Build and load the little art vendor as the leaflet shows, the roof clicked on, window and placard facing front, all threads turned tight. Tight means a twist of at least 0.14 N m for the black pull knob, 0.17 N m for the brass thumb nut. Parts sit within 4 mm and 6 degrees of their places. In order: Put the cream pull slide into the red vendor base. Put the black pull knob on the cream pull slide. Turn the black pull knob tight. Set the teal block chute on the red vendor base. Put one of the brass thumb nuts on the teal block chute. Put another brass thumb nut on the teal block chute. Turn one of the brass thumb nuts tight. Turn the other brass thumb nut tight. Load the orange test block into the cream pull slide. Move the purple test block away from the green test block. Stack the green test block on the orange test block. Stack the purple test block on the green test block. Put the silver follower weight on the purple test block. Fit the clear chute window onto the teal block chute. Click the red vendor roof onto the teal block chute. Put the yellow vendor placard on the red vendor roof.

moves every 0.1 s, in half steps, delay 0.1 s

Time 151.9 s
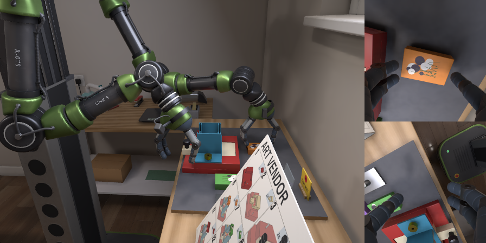C523 R493598412500600500412500547067t500458645i512541647m488541647e396567404 L565614462499600497600501508075t500546645i512454646m488455646e470560500

L500486500502394500500t500497500i500502500m500502500
L500488500502392500500t500490500i500508500m500508500
L500488500504392500500t500502500i500501500m500500501
L498488500502394500500t500503500i500499500m500499500
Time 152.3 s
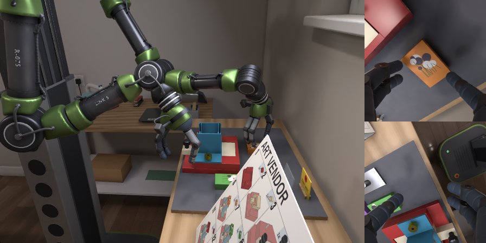C523 R493598412500600500412500547067t500458645i512541647m488541647e396567404 L565611462500600498571502571061t500538645i512460647m488460647e478554492

L500488502502396500500
L498494502502414502500i500498500
L498508502502442502500
L498516502500470502500
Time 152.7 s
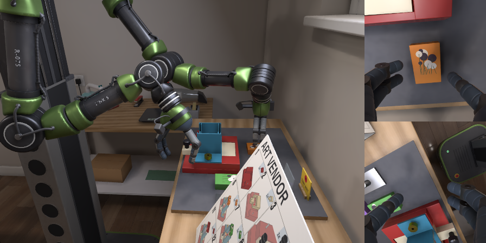C523 R493598412500600500412500547067t500458645i512541647m488541647e396567404 L565610462501600499525501597067t500542645i512459647m488459647e485548488

L498512502500488500500
hold
L498500502
hold
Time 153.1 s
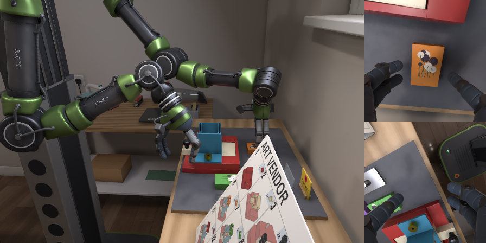C523 R493598412500600500412500547067t500458645i512541647m488541647e396567404 L565612462500600500512500599067t500542645i512459647m488458647e488546487

hold
L500512502
L500526502
L500538502
L502538502500502500500
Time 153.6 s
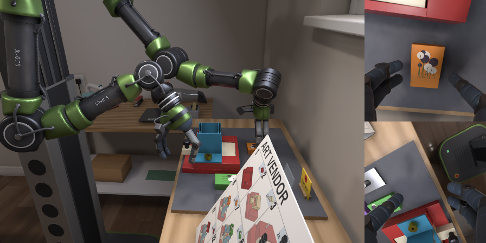C523 R493598412500600500412500547067t500458645i512541647m488541647e396567404 L566614462500600500512500599067t500542645i512459647m488458647e489545486

L500526502
hold
L498502502
Lt500496500i500504500m500504500
